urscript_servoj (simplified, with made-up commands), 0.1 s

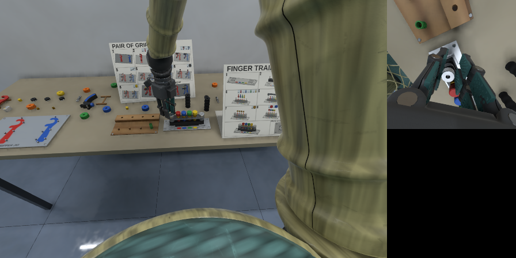R joints 153 -10 10 112 6 -40 153, 667 -68 80, 1 1 -100, 59 -81 0, 24. Torso joints 423. Base. Head -17 46. Camera 127 -23 513, 67 -21 -72, -29 -96 0
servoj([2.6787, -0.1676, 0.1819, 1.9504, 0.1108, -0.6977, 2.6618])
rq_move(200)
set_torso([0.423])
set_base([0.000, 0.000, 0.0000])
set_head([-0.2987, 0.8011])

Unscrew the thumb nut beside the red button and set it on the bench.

servoj([2.6640, -0.0718, 0.2696, 1.9616, -0.0936, -0.6987, 2.3546])
rq_move(209)
set_base([0.000, 0.000, -0.0001])
